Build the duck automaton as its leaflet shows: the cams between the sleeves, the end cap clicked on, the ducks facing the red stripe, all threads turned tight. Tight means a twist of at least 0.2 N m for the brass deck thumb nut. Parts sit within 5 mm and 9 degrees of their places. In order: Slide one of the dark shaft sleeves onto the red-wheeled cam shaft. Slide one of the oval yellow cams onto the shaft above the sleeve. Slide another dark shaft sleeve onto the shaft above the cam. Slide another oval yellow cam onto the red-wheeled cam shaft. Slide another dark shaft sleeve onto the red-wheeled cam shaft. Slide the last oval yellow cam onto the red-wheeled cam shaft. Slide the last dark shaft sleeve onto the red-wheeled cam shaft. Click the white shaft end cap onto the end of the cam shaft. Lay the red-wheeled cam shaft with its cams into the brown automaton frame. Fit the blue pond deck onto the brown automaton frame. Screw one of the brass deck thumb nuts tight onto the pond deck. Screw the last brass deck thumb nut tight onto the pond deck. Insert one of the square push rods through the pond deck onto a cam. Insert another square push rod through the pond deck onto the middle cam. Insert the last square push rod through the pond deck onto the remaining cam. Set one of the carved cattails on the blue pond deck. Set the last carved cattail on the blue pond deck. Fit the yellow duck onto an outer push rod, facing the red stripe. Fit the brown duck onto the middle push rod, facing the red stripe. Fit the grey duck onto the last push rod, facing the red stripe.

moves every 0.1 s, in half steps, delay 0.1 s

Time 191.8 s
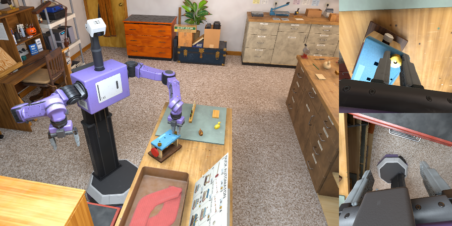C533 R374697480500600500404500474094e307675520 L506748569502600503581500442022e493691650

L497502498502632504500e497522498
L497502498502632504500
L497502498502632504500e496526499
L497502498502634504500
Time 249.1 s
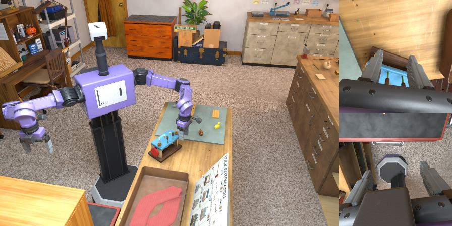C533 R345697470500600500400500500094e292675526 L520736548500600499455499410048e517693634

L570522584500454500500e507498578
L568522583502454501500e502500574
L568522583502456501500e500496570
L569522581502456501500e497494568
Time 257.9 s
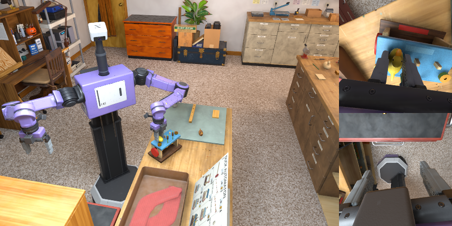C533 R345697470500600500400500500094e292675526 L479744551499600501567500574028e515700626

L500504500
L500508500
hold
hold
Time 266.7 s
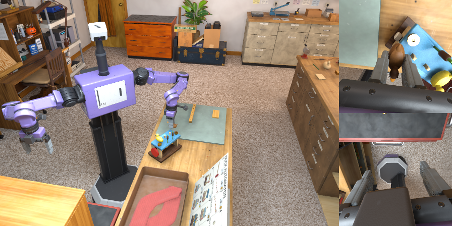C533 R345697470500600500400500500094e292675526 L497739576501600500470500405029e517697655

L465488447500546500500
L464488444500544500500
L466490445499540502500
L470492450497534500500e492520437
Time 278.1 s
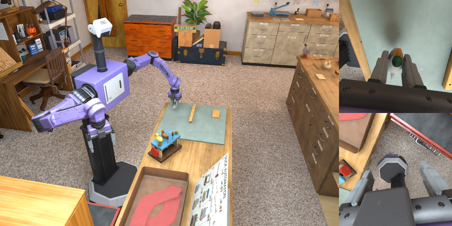C533 R417697479500600500413500450094e343675501 L503762668500600500592500460029e463691737

L488468374500452500500
L491468378500452500500
L490470383500452500500
L492468387500454500500
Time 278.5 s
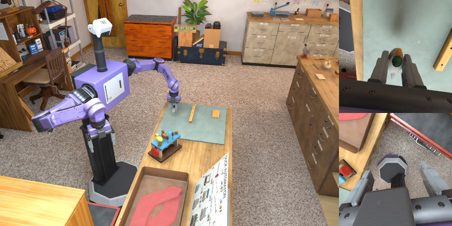C533 R417697479500600500413500450094e343675501 L502756647500600501599500486029e475699723

L491470388500452500500e553514408
L491470388498452499500e549508404
L491470388498452499500e543502405
L489470387498452499500e539494400
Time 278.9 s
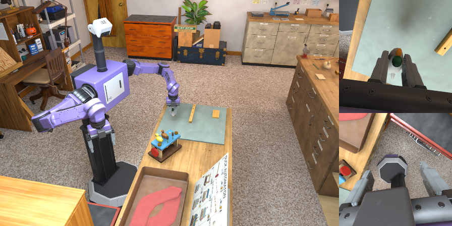C533 R417697479500600500413500450094e343675501 L500751628500600501599500514029e483700707

L489470387500454500500e535486396
L489470384499454502500e529480390
L489468380500454500500e522478387
L490466376498452499500e515472379
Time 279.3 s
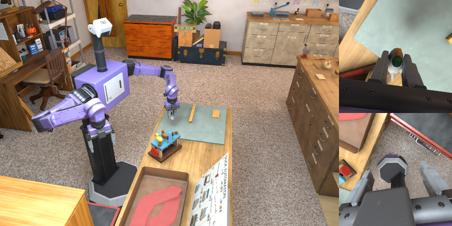C533 R417697479500600500413500450094e343675501 L498746608499600501592500540029e489697688

L490466373498454499500e506470378
L490464373498458499500e496468378
L489466377497462500500e488470379
L490470393498470499500e481474394
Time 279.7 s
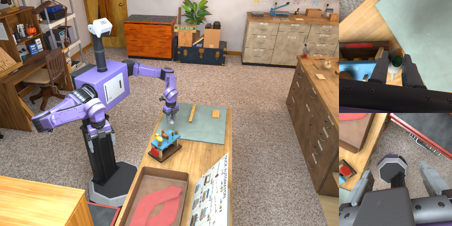C533 R417697479500600500413500450094e343675501 L496741587499600501578500562029e489692667

L491478411497476500500e479480410
L494484431498484499500e480484430
L496492445498488499500e480490446
L499506464e486500465
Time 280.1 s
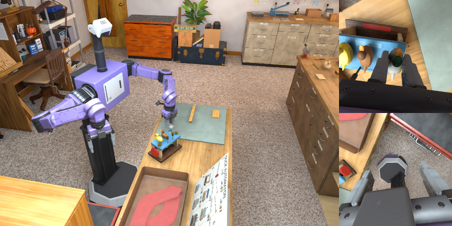C533 R417697479500600500413500450094e343675501 L495737572499600501569500573029e485689654

L499520482498496499500e492512484
L499520494
hold
hold
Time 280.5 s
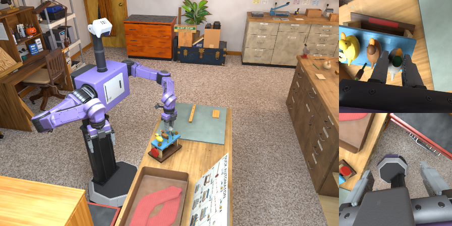C533 R417697479500600500413500450094e343675501 L495739568500600500567500574029e484690651

hold
L500500500
hold
L502506501
L502518501500500503500
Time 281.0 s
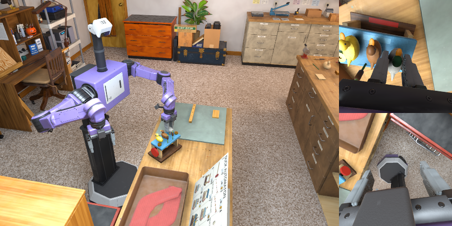C533 R417697479500600500413500450094e343675501 L495739568500600500567500574029e484690651

L502526501
L502528501
L500520500
L500512500
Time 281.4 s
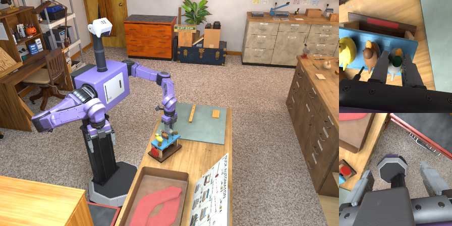C533 R417697479500600500413500450094e343675501 L495744568498600500567501574029e484692651

hold
hold
hold
L500504500
L500506500
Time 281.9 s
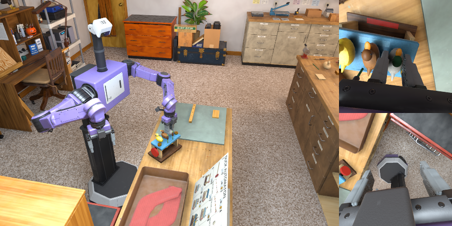C533 R417697479500600500413500450094e343675501 L495744568498600500567501574029e484693651

L500506500
L500504500
hold
hold
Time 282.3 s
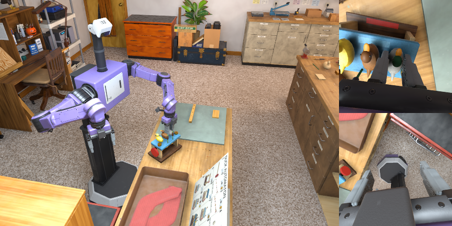C533 R417697479500600500413500450094e343675501 L495745568498600500567501574029e484693651

hold
hold
L500502500
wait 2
L500502500500500500510
L500502500500500500506
hold
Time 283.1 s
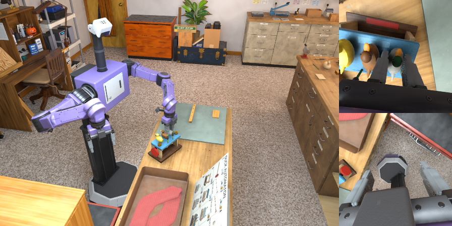C533 R417697479500600500413500450094e343675501 L495746568499600500567501574039e484693651

hold
L499486502
L499462502e502484497
L500438500e503470500
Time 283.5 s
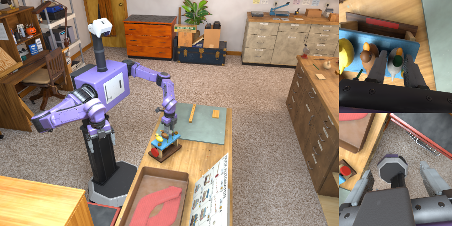C533 R417697479500600500413500450094e343675501 L495745568499600500567501574035e484692651

L500420500e502462497
L493412510e506454505
L483410527e513452522
L470412547502498501540e517448548
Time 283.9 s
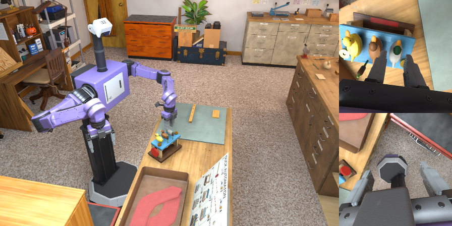C533 R417697479500600500413500450094e343675501 L494732569499600500567501574035e485685652

L458414563502498501540e519444561
L454424568502500501540e517448565
L459438562502500501527e512458554
L471460543
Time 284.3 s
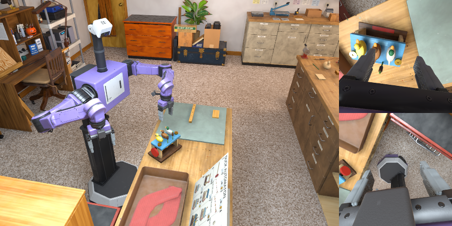C533 R417697479500600500413500450094e343675501 L488718579499600500567501575090e488677662

L483480522
L494494508
hold
hold
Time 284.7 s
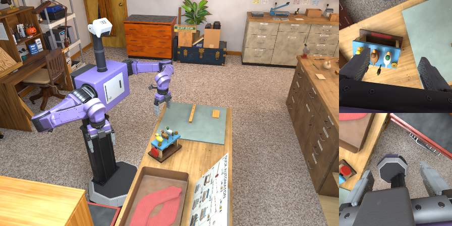C533 R417697479500600500413500450094e343675501 L485714583498600501566501575094e488675665

hold
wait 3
L500498500
hold
hold
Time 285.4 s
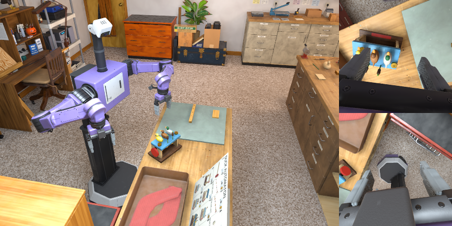C533 R417697479500600500413500450094e343675501 L485714583498600501566501575094e488674665

hold
hold
hold
hold
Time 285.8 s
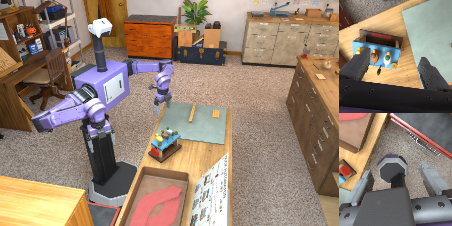C533 R417697479500600500413500450094e343675501 L485714583498600501566501575094e488674665

hold
hold
hold
hold
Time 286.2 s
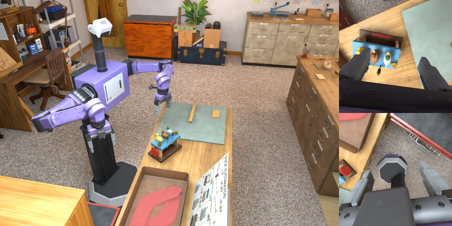C533 R417697479500600500413500450094e343675501 L485714583498600501566501575094e488674665

done
